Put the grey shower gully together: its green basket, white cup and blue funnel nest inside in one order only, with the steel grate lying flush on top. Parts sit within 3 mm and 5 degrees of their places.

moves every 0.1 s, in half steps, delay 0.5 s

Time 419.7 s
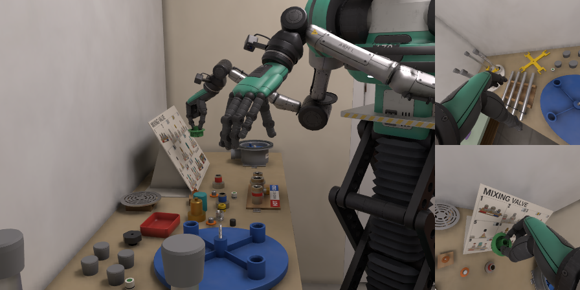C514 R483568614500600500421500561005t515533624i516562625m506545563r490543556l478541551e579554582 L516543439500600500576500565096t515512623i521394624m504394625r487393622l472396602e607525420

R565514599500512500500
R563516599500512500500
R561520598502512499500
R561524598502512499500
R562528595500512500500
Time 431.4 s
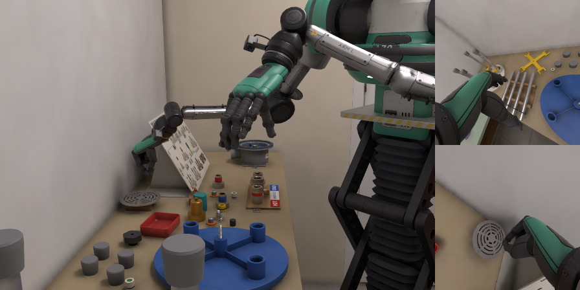C514 R443599573504598520402500520000t510542623i518546623m507545563r490543557l478542552e547547580 L516543439501600500576499565096t515512623i521394624m504394625r487393622l472396602e607525420

Rt501498501m500500502l501500502
R500500500m500500501
R500502500t501501500i499501500l501500502
Rm500500501
Rl500500501
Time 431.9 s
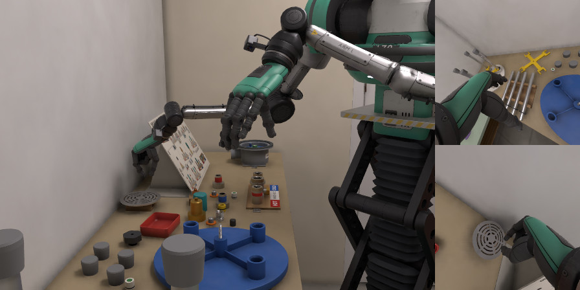C514 R443599573504598520402500520007t514531623i517563625m506543571r490540564l478539556e547547580 L516543439501600500576499565096t515512623i521394624m504394625r487393622l472396602e607525420

Rt500501500
hold
R496508501500496500500
R486520504500488500500
R476534504500480500500
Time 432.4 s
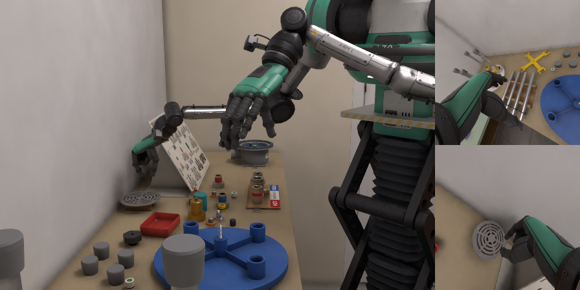C514 R443599573504598520402500520010t515530624i516566626m507543574r490541566l479539559e547547580 L516543439501600500576499565096t515512623i521394624m504394625r487393622l472396602e607525420

R470542506502476499500
R474540505500478500500
R481530505500482500500
R488516503
R496504501501496502500
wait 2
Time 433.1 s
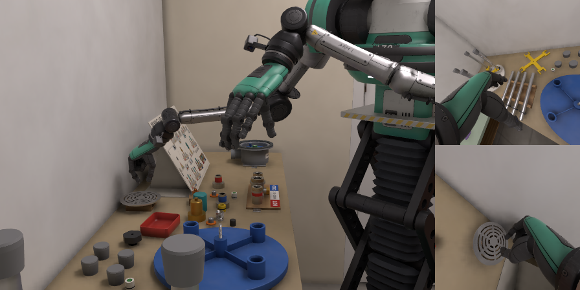C514 R439605574502598520400500509009t515530624i516566626m507543574r490541566l479539559e544545580 L516543439500600500576500565096t515512623i521394624m504394625r487393622l472396602e607525420

R499518498
R498536499
R499538498
R500528500
R500520500
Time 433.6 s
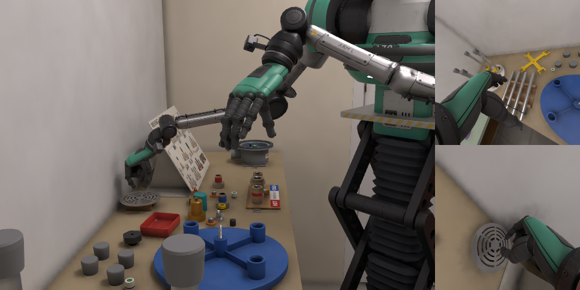C514 R436609574500598521400500500009t515530624i516566626m507543574r490541566l479539559e542544579 L516543439501600500576499565096t515512623i521394624m504394625r487393622l472396602e607525420

R500516500t501501500i500499500
R500510500t500503500i500497500
R502510501
Rt500503501
Rt500498500i500496500
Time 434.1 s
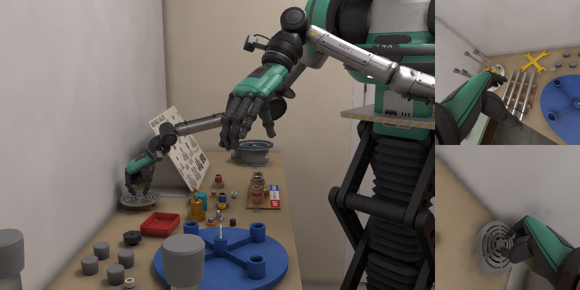C514 R436616574500598521400500500009t515530624i516566626m507543574r490541566l479539559e540545577 L516543439501600500576499565096t515512623i521394624m504394625r487393622l472396602e607525420

hold
Ri501495500
R504512501i501494500
Ri501493499
Ri501492499
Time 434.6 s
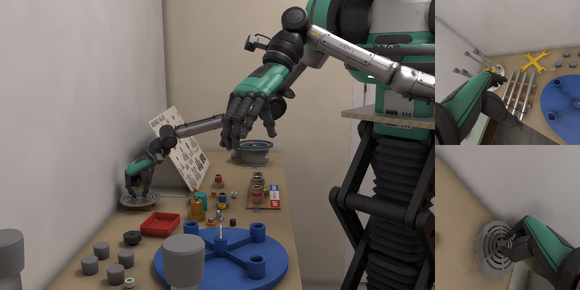C514 R435617574499598521400499500006t515532625i515563626m507543574r490541566l479539559e540545576 L517543439500600500576500565096t515512623i521394624m504394625r487393622l472396602e607525420

Ri501492499
Ri501494499
Rt501508499i502491497
Rt502522493i504478490m500500497r500500498l500500498
Rt504534485i507467481r500500497l501500497
Rt505537482i508463477m500500497
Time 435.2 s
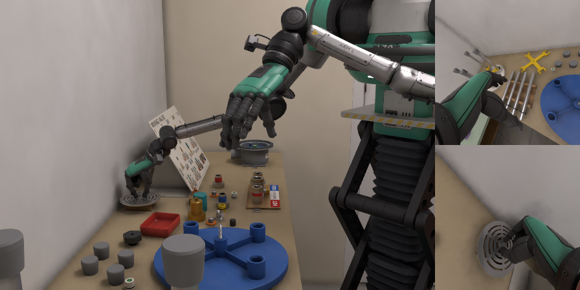C514 R435617574499598521400499500005t515530624i516557626m507543574r490541566l479539559e540545575 L517543439500600500576499565096t515512623i521394624m504394625r487393622l472396602e607525420

Rm500500497r500500497l501501497
Rm500500497r500500497
R505506503m500500497l500500498
R505502503i508464478m500500497r500500497l500500498
R505496503
R502494501499502498500m500500497r500501497l500501498
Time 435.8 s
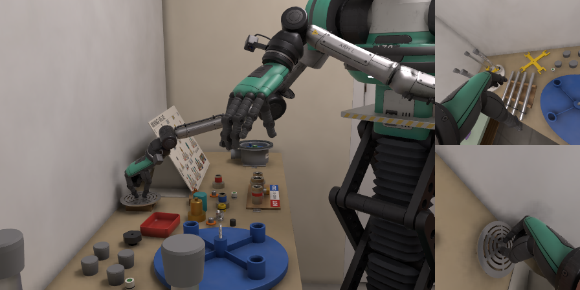C514 R435617574499598521400499500003t515531624i516555626m507543571r490540563l479539557e539545575 L517543439500600500576500565096t515512623i521394624m504394625r487393622l472396602e607525420

hold
hold
Rm500501498r500501498l500501499
hold
R500494500
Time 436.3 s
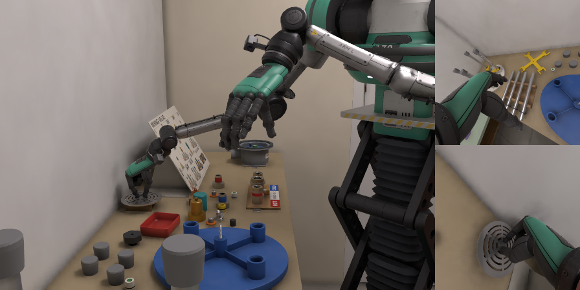C514 R436617574500598521400500500003t515531624i516555626m507544567r490540559l479540553e540545576 L516543439501600500576499565096t515512623i521394624m504394625r487393622l472396602e607525420

R500494500m500501499r499501499l500501499
R500494500
hold
hold
hold
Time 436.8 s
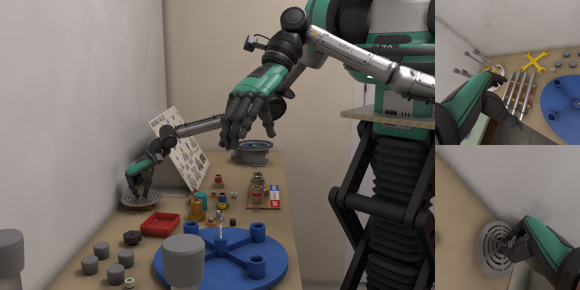C514 R436617574500598520400500501004t516531624i516555626m507545564r490542556l478541551e540545576 L516543439501600500576499565096t515512623i521394624m504394625r487393622l472396602e607525420

R500488500
R502476499
R502458499
R506442498500504500500
R520422497500514500500
R544414493499520498500
R576430489499524498500
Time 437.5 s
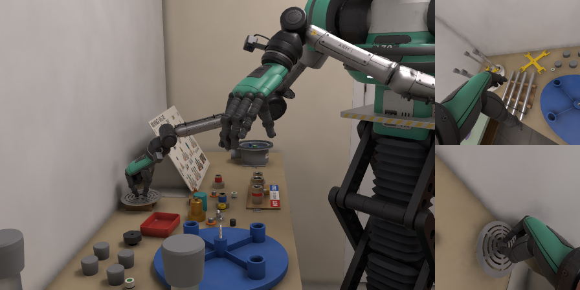C514 R435616574500598521400500501004t516531624i516555626m507546563r490543556l478542551e540545576 L516543439501600500576499565096t515512623i521394624m504394625r487393622l472396602e607525420

R601456484500526500500
R617480482500528500500
R619492481499528498500
R619498481499526498500
R619500481501526498500
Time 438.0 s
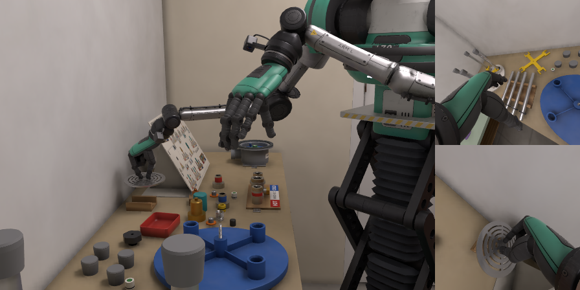C514 R441599573502598520401500511004t516531624i516555626m507546563r490543556l478542551e545545582 L516543439501600500576499565096t515512623i521394624m504394625r487393622l472396602e607525420

R620500485501526498500e588510498
R622500491499528498500e590504497
R623500503499532498500e590496497
R619500514499538498500e581482516
R617500527499542498500e568466540
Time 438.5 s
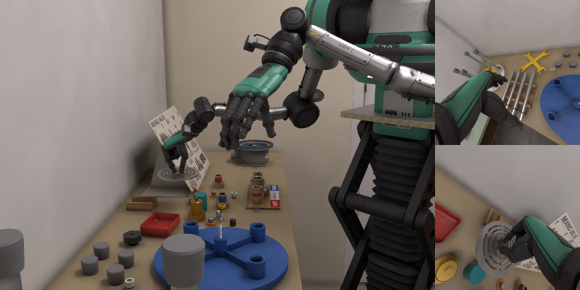C514 R470595569506598519406499533004t517531624i516555626m507546563r490543556l478542551e567552584 L516543439501600500576499565096t515512623i521394624m504394625r487393622l472396602e607525420

R614502541499542498500e563456550
R608502557499540498500e558444557
R601502569501540496500e557438553
R586500585501540498500e550434551
R573500597499540498500e554442531
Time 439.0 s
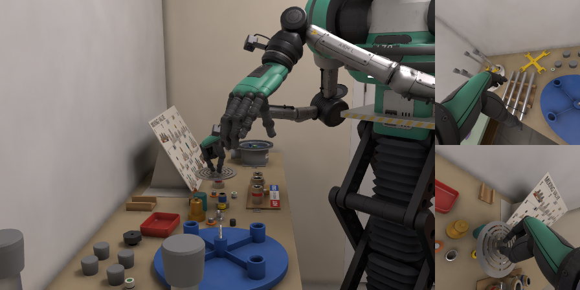C514 R500595569511598517418499558004t517531624i516555626m507546563r490543556l478542551e590552585 L516543439501600500576499565096t515512623i521394624m504394625r487393622l472396602e607525420

R554500606499538498500e553458511
R544498613501536498500e547470496
R532498616501530498500e532474498
R523500618502526499500e525486493
R515498620500522500500e511496495
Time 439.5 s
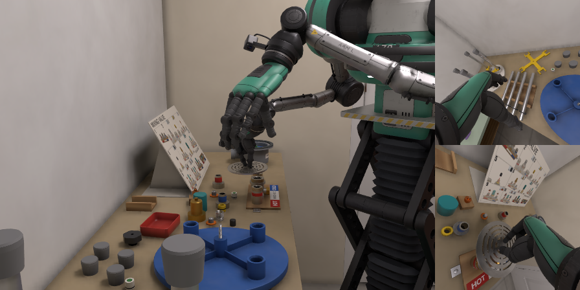C514 R525595585516598512443499582004t517531624i516555626m507546563r490543556l478542551e605538598 L516543439501600500576499565096t515512623i521394624m504394625r487393622l472396602e607525420

R510498619500522500500e499498504
R504498619502522499500e486496516
R502498619502520499500e476494521
R500498620502516499500e473494524
R500498620502514499500e469494525
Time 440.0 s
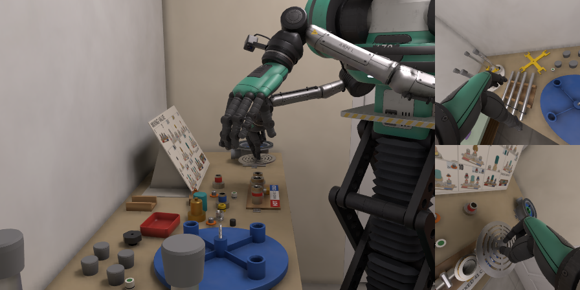C514 R534596614520598506468500595004t517531624i516555626m507546563r490543556l478542551e616530599 L516543439501600500576500565096t515512623i521394624m504394625r487393622l472396602e607525420

R498496620502512499500e463508516
R496494619502512499500e455528501
R500498618502510499500e449530501
R504500619502508499500
R509500620502506499500
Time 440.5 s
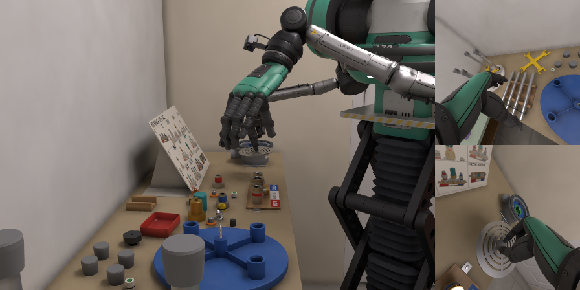C514 R535596645521598503485501599004t517531624i516555626m507546563r490543556l478542551e612529602 L516543440501600500576500565096t515512623i521394624m504394625r487393622l472396602e607525420

R510498619502506501500
R511498615502504501500
R511496607502504499500
R509496582
R506496556
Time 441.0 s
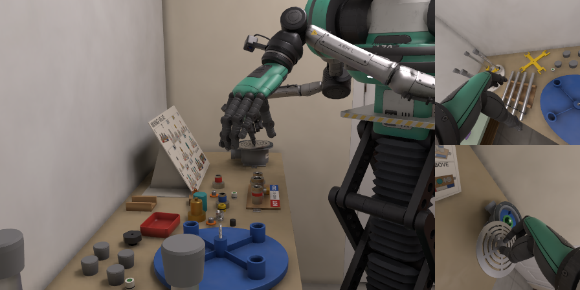C514 R536596676521598500494501600004t517531624i516555626m507546563r490543556l478542551e601532605 L516543439501600500576499565096t515512623i521394624m504394625r487393622l472396602e607525420

R503496528
R501496510
hold
R499496498502500499500
hold
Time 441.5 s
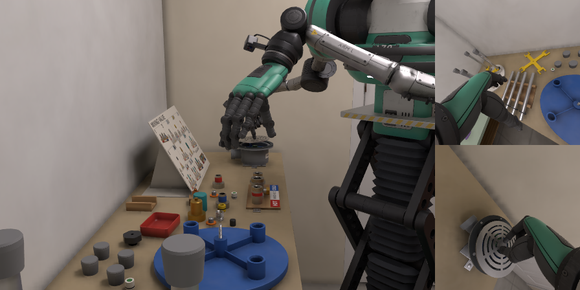C514 R538596701521598499498501600004t517531624i516555626m507546563r490543556l478542551e584527613 L516543440501600500576500565096t515512623i521394624m504394625r487393622l472396602e607525420

hold
R502510501502500506500
R504522501501500512500
R504526501501500510500
R502522499t503536483
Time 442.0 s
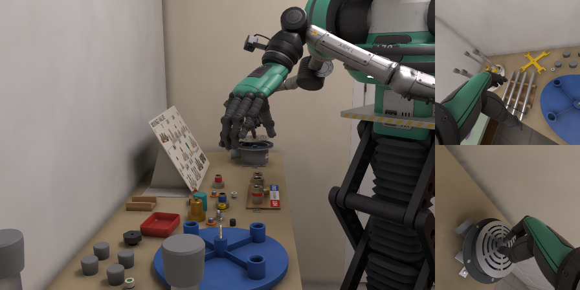C514 R539596703521598500498500600004t517531624i516555626m507546563r490543556l478542551e581526614 L516543440501600500576499565096t515512623i521394624m504394625r487393622l472396602e607525420

R502518499501500502500t501528489i505473486m500500502r500499502l501499502
R500514500t500512496i502492495m500498507r500498507
R500506500t498501500i499507499m500499507r500498506l501497506
Rt498499500i498509499l501498507
Ri498508500m500500502r500500502
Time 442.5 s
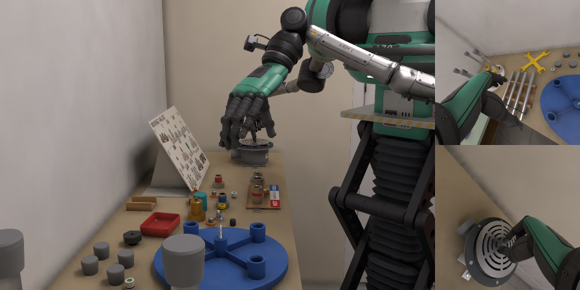C514 R539601704515599501498499600004t517531624i516555626m507546563r490543556l478542551e582528613 L516543440501600500576500565096t515512623i521394624m504394625r487393622l472396602e607525420

Rm500500502r500500502
R502500499t499495500i500505501r500500502
R502488499t499489500i499512501m499500502r500500502l500500501
R502468501i500513501m499500502r500500502
R508444498t500495500
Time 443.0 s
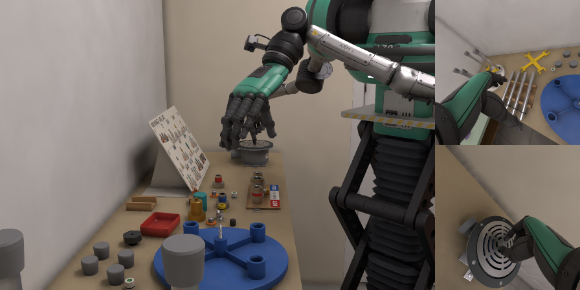C514 R539603703514599501498499600006t516531624i515562625m507544570r490540562l479539557e580528612 L517543439500600500576499565096t515512623i521394624m504394625r487393622l472396602e607525420

R514426492i500501500
R529416484t501501500i500497500m500499501e564496492
R543418474e567512478
R556430469e566520468
R556442469e560514470
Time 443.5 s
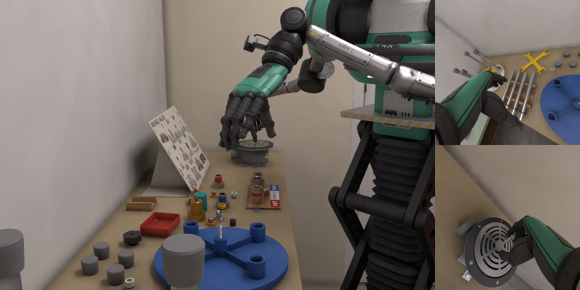C514 R539599704515599501498499600022t514521624i515574626m506544573r490540565l479539560e582528613 L516543440501600500576499565096t515512623i521394624m504394625r487393622l472396602e607525420

R545458476e541512475
R531472484e521516478
R516488492e505516486
Re501506496
hold
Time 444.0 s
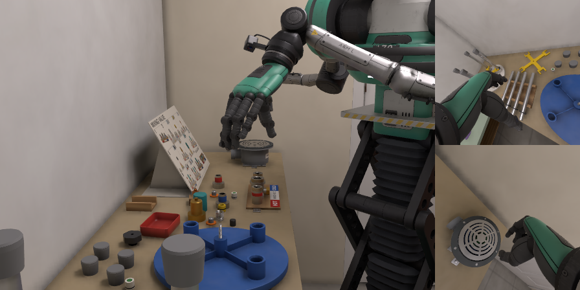C514 R549579698514599502498499600021t515522624i515572626m506543574r490540566l479539560e598528609 L517543439501600500576499565096t515512623i521394624m504394625r487393622l472396602e607525420

hold
hold
hold
hold
hold
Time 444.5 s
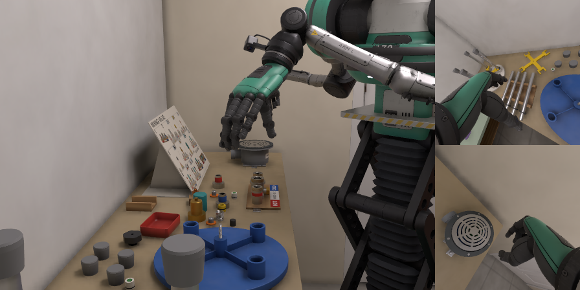C514 R554574695515599501498499600020t515522624i515572626m506543574r490540566l479539560e604531605 L516543439501600500576499565096t515512623i521394624m504394625r487393622l472396602e607525420

hold
hold
hold
hold
hold
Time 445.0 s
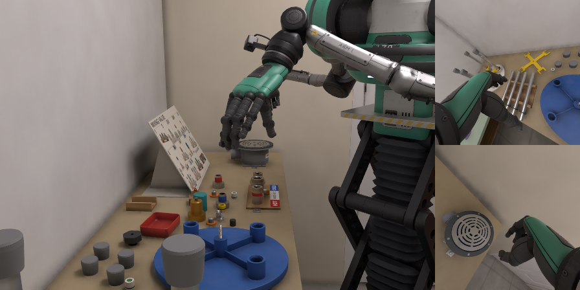C514 R554574695515599501498499600020t515522624i515572626m506543574r490540566l479539560e604531605 L516543439501600500576499565096t515512623i521394624m504394625r487393622l472396602e607525420

hold
hold
hold
hold
hold
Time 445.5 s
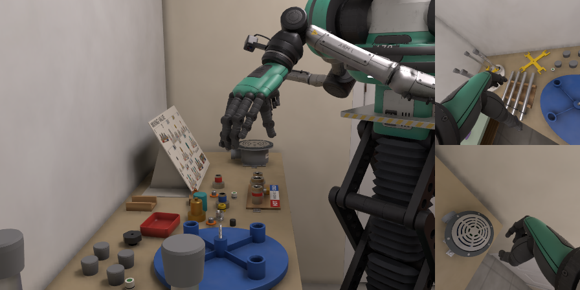C514 R554574695515599501498499600020t515522624i515572626m506543574r490540566l479539560e604531605 L516543439501600500576499565096t515512623i521394624m504394625r487393622l472396602e607525420

done
